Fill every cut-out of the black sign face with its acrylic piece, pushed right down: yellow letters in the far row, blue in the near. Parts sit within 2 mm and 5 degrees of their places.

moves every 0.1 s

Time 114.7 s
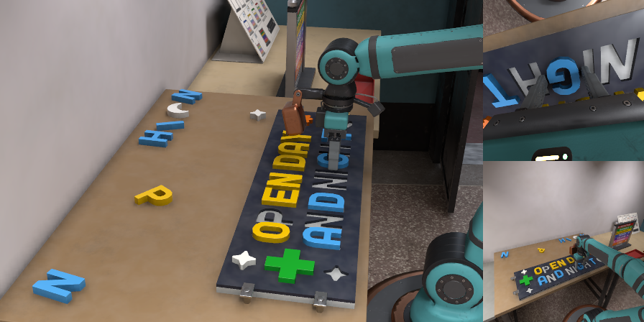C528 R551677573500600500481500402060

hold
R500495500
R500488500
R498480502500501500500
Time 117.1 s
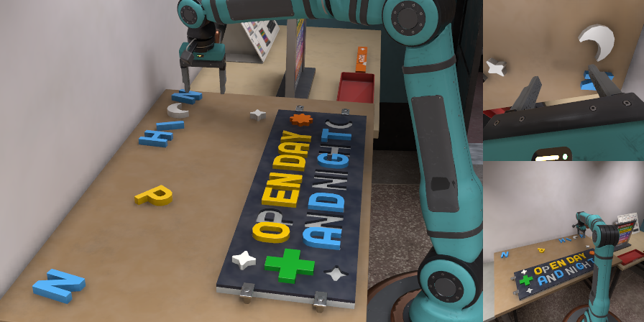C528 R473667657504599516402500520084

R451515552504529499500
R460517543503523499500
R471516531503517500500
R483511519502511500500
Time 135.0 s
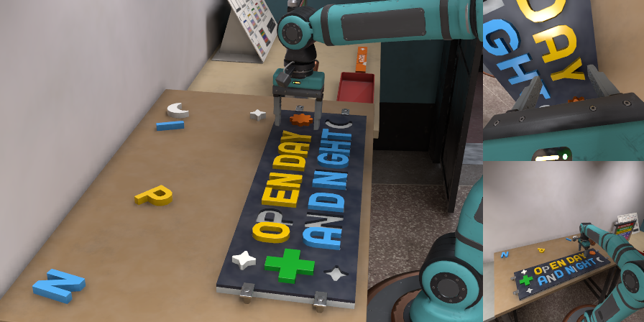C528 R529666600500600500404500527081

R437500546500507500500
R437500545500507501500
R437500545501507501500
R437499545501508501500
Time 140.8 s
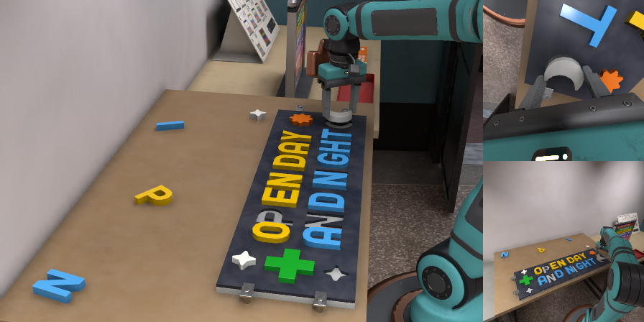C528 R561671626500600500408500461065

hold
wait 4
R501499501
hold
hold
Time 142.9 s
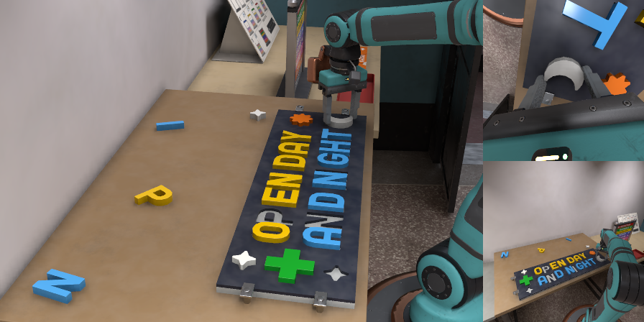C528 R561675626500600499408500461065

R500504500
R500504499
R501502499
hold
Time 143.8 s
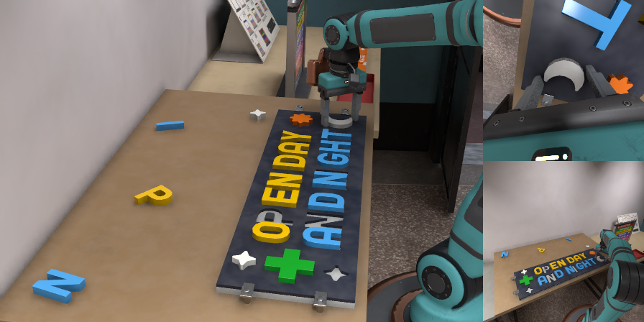C528 R561677626501600499408500461075

R501495499
R501487499
R497480500
R491475503500501500500
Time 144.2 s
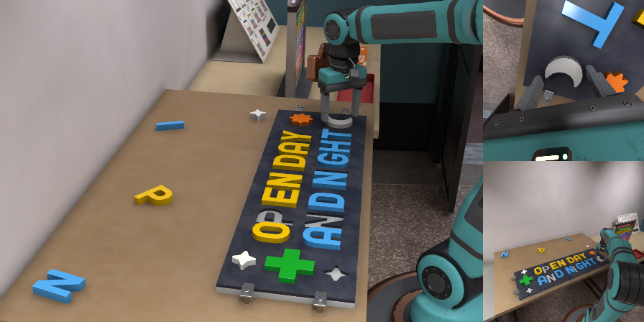C528 R561673626500600500408500461075

R479476507500504500481
R464480513500508500500
R449486518500511500500
R436493523500513500500
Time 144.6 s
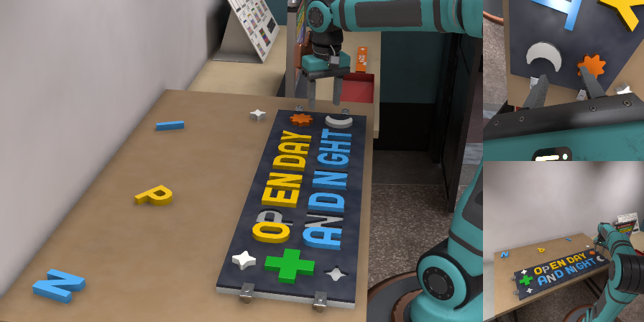C528 R548667630501600500405501469056

R428498525500515501500
R424503526500515501500
R427509525500515501500
R432516523501514501500
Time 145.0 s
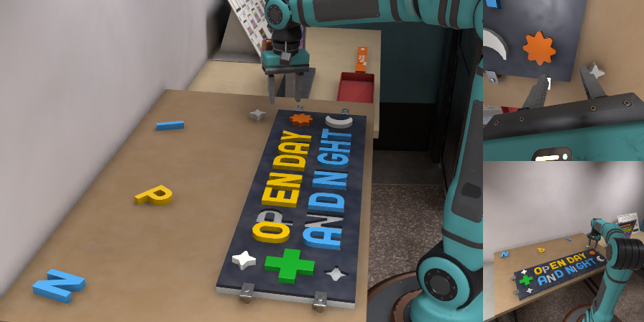C528 R524668639501600500401501486056

R444519519501512501500
R460517513500509501500
R476512508
R488506504
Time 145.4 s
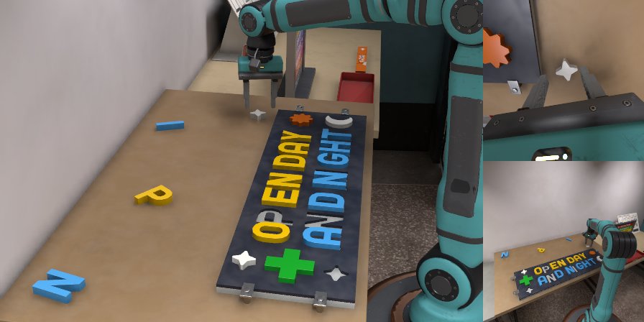C528 R511674644500600500400500495056

hold
hold
hold
hold
R501504499
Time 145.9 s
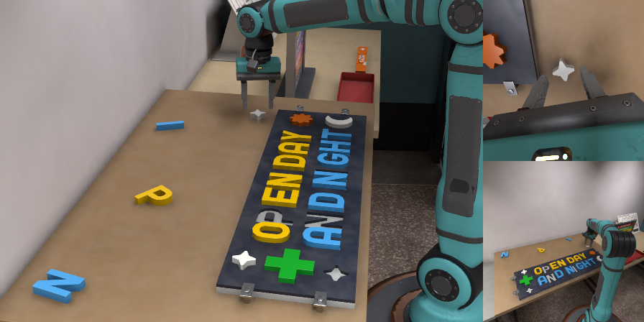C528 R510674644500600500400500496056

R501508499
R501512499
R500512499
R501509499
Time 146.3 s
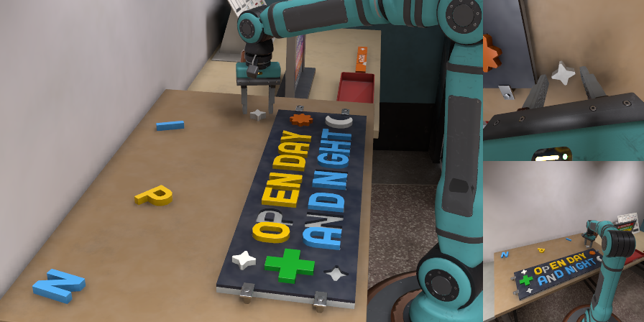C528 R510678644500600500400500496056

R501505499501500500460
R501502499501500500460
R501500499501500500460
R500499499500500500490
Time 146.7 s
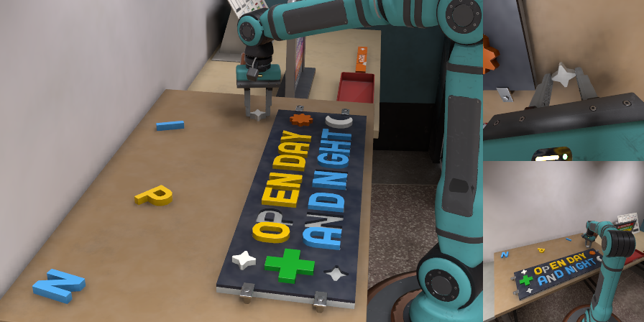C528 R510679644500600500400500496041

R500498499500500500490
R500489499500500500490
R501479498
R502469492500501500500
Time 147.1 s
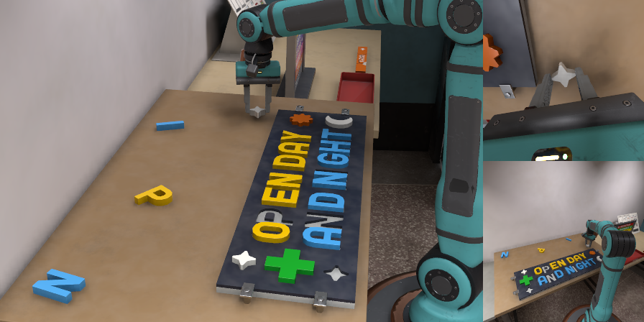C528 R510676644500600500400500496041

R504465483
R507468467
R510475450500502500500
R513485433500503500500
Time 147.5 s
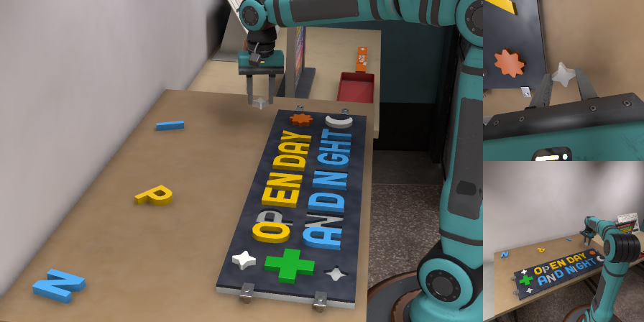C528 R512666633500600500400500497041

R514492422500503500500
R515496416499503500500
R516498413499503500500
R516499413499503500500
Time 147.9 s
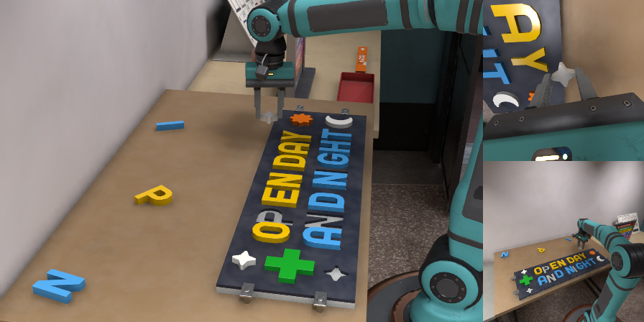C528 R516665606500600501400500501041

R517499412499503500500
R517499413499503501500
R517499412499503501500
R517500413499504500500
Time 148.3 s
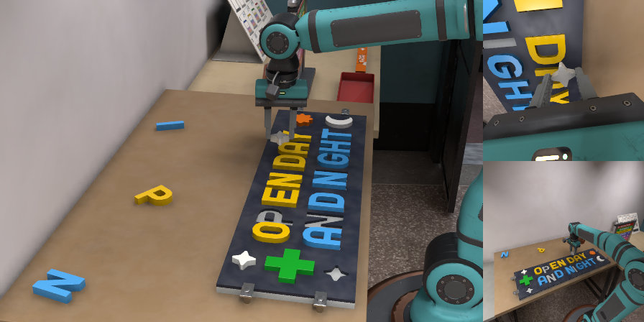C528 R521665577500600501400500505041

R516500413
R516500414499503500500
R515499415498503500500
R516499417498503500500
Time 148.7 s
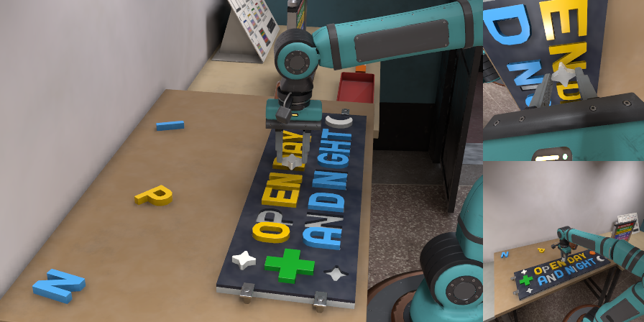C528 R526665550500600501400500508041

R515499419498503500500
R515499420499503500500
R515499420499503500500
R515499419499503500500
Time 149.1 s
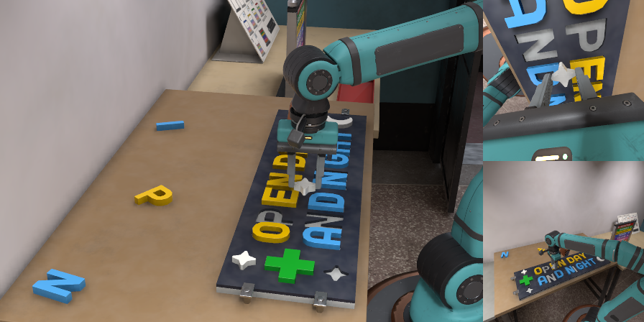C528 R531665524499600502401499512041

R515499418498503500500
R515501417498503499500
R516503415498503499500
R516507416499503499500
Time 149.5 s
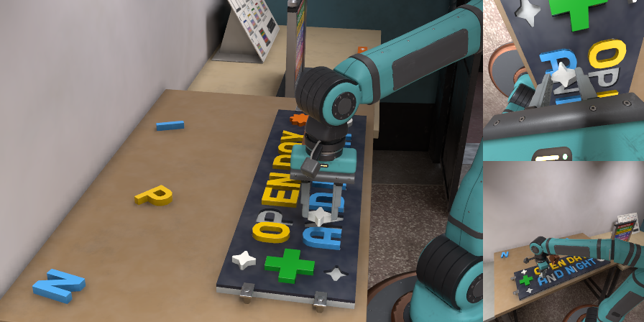C528 R536666497500600501401500515041

R515511421499503500500
R513514434
R510514451498502500500
R506511469
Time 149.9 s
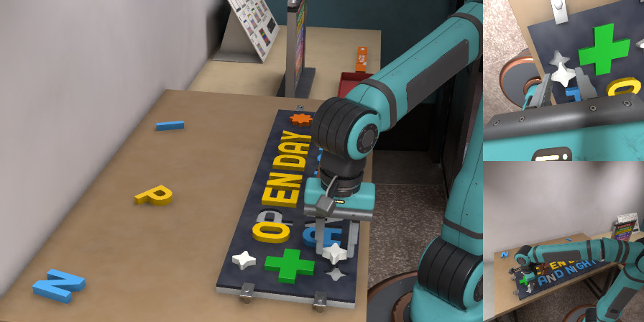C528 R540670476500600501402499518041

R503506484
R502502493
hold
hold
hold
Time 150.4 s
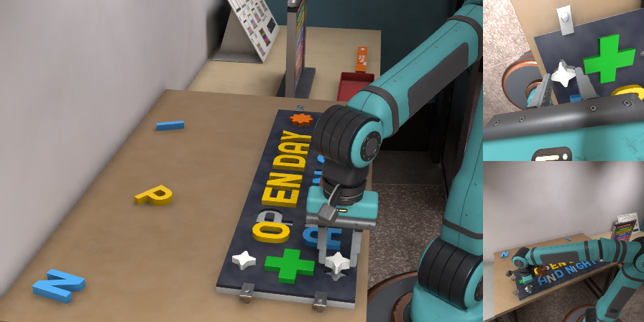C528 R540671473500600500402500518041

hold
hold
R500499501
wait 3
R501504501
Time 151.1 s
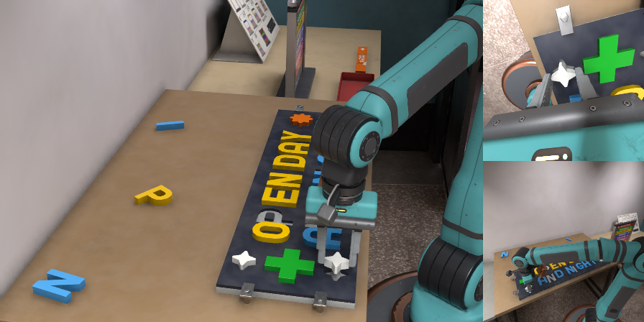C528 R540671473500600500402500518041

R501509501
R501511501
R501508500
R502504501
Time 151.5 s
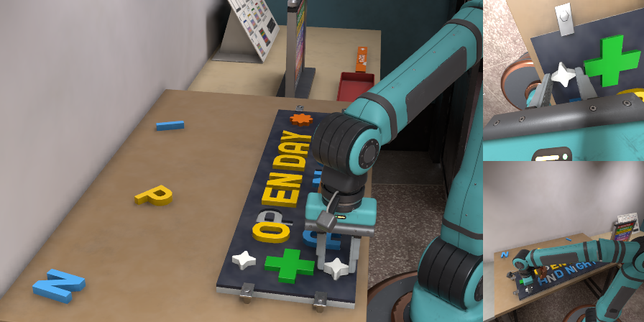C528 R540675474500600500402500518041

hold
R502500503
R500500503
R499500502
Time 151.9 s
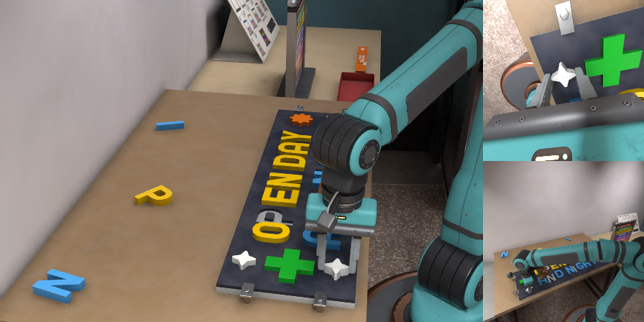C528 R540675474500600499402500519041

R499500500
R499503500
R501505500
hold
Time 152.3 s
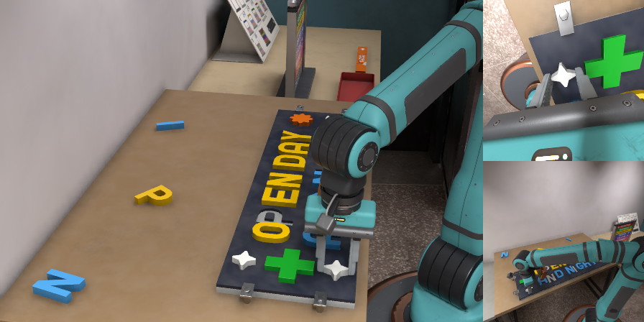C528 R540676474500600500402500518041

hold
hold
R501501501500500500510
R501501501500500500508
hold
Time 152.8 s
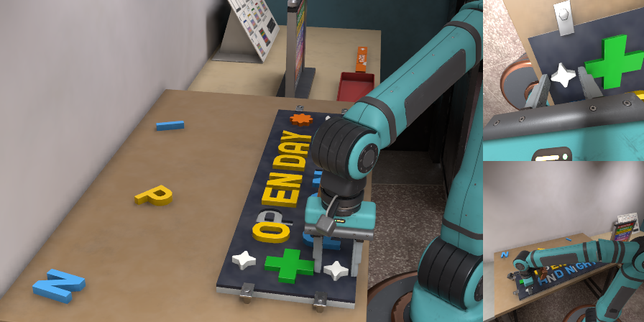C528 R540677474500600500402500518051

hold
R501497500
R501491500
R500483500
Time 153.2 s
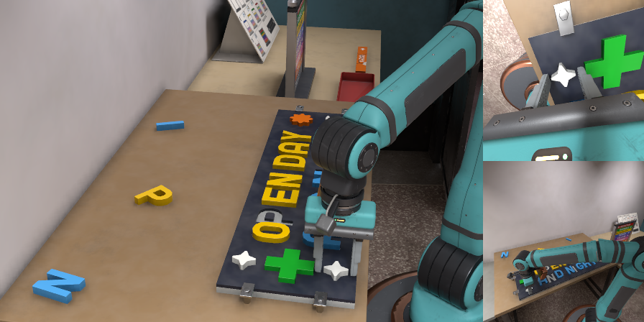C528 R540676474500600500402500518049

R494477500
R485474500500501500535
R468477500500502500500
R451483500500503500500
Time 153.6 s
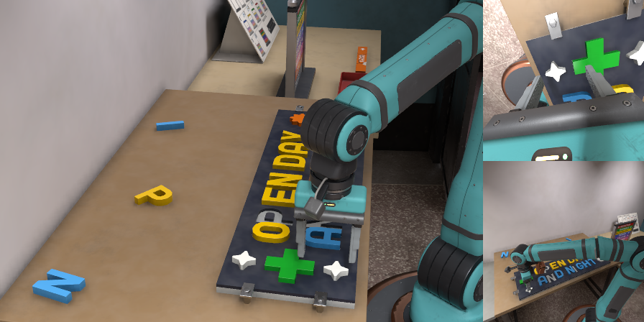C528 R535669474500600500402500519074

R434490500500504500500
R422495500500504500500
R416498500500505501500
R413499500500505501500
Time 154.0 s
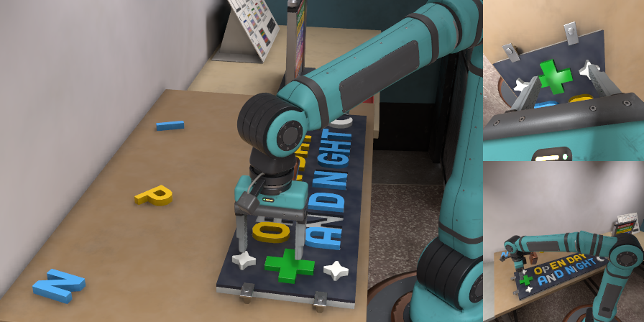C528 R508666473501600500403501524084

R412499500501505501500
R412499501501505501500
R412499501500505501500
R412499501500505501500
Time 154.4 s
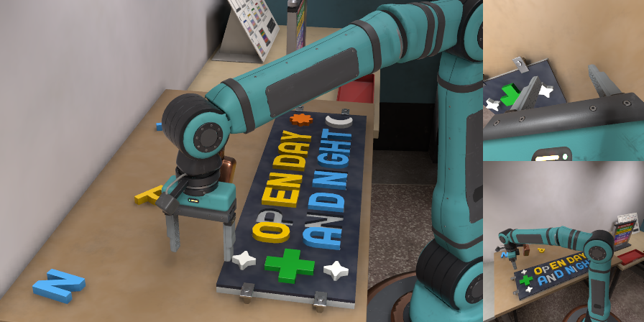C528 R479666473501600500405501530084

R412499500500505501500
R412500500500505501500
R412503500500505501500
R414506500500505501500
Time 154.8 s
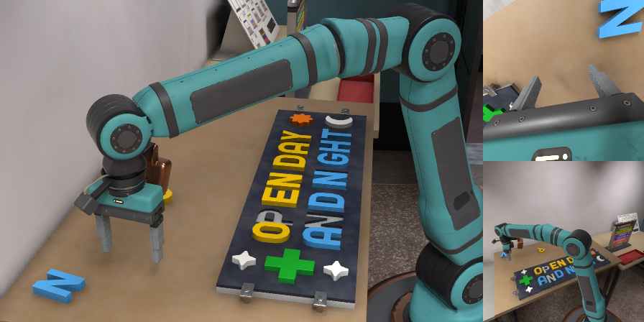C528 R450667473501600500406501535084

R420512500500505501500
R429517500500504501500
R446518501500503501500
R463515500500502501500
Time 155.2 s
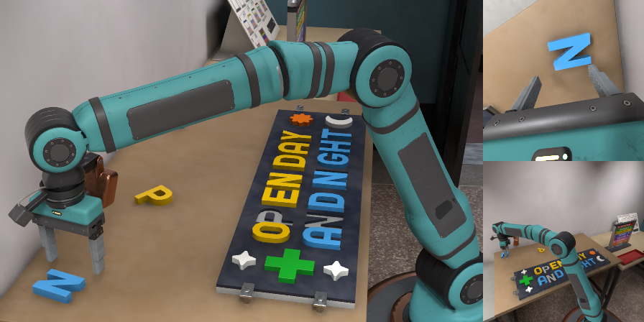C528 R428673473501600500408501539084

R480509501
hold
hold
hold
hold
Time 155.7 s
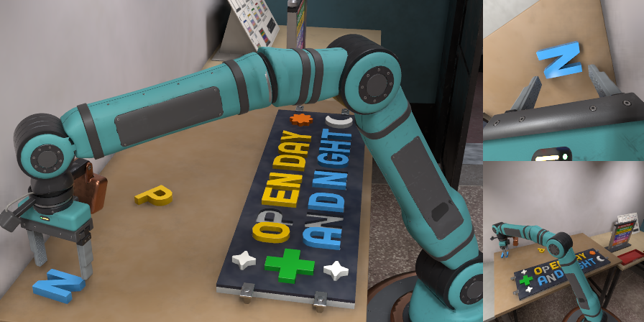C528 R424674473500600500408500540084

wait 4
R502502500
R502507500
R502511500
R501512501
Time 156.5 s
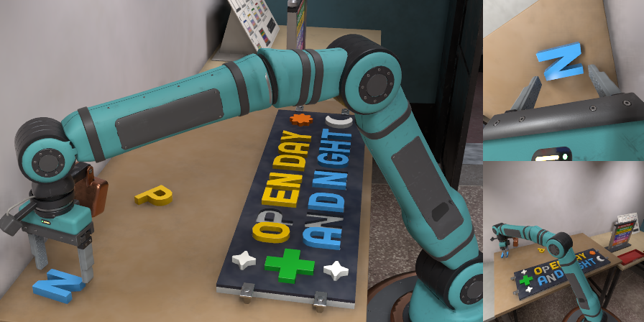C528 R424677472500600500408500540084

R501509501
R501504501500500500460
R501501501500500500460
R501499501500500500460
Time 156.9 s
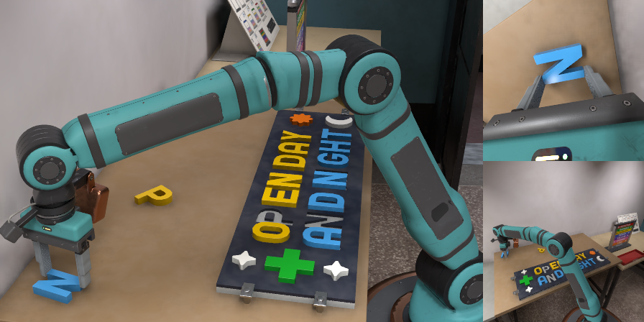C528 R424679473500600500408500540070

R501499501500500500490
R501497501500500500490
R501489501500500500490
R502479501
R507468503
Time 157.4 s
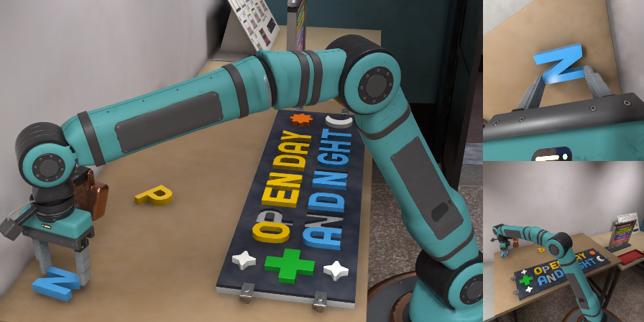C528 R424677473500600501408500540069

R515463506
R531467512500498500500
R546475518500497500500
R561485525500496500500
